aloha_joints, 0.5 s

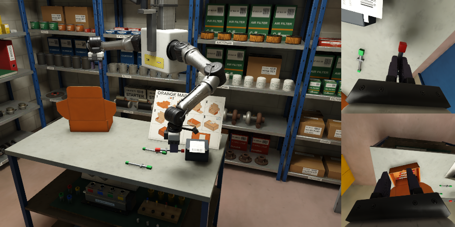R joints 70 63 -60 134 92 -105 24, 371 -274 339, 0 0 -100, -71 71 0, 40. L joints 67 74 -92 76 90 -65 -43, 455 607 113, 0 0 -100, 71 70 0, 9. Torso joints 481. Base. Camera 1208 1398 759, -62 -68 -39, -74 67 2
[1.165, 1.295, -1.608, 1.327, 1.565, -1.131, -0.759, 0.09, 1.221, 1.100, -1.046, 2.337, 1.603, -1.829, 0.413, 0.42, 0.481, 0.000, 0.000, 0.000]

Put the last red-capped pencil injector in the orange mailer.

[1.230, 1.495, -1.547, 1.843, 1.479, -1.279, -0.422, 0.06, 1.221, 1.100, -1.046, 2.337, 1.603, -1.830, 0.413, 0.42, 0.481, 0.000, 0.000, 0.000]
